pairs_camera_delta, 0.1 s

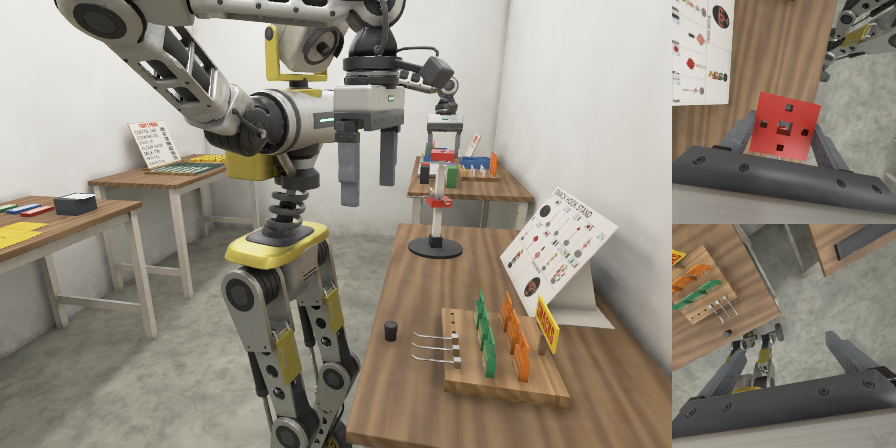R 44 -49 510, 1 95 31, -46 28 -84, 110. L 347 -229 1289, -5 99 9, -96 -7 26, 71. Base. Camera 1277, -1 -95 -31

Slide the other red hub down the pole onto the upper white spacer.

R: position x=+0 y=+0 z=+0 | L: position x=+9 y=-35 z=+37 rotation rx=-0.8 ry=-8.1 rz=-2.6 grip=-10 | base forward=+0 left=+0 turn_left=+0.0
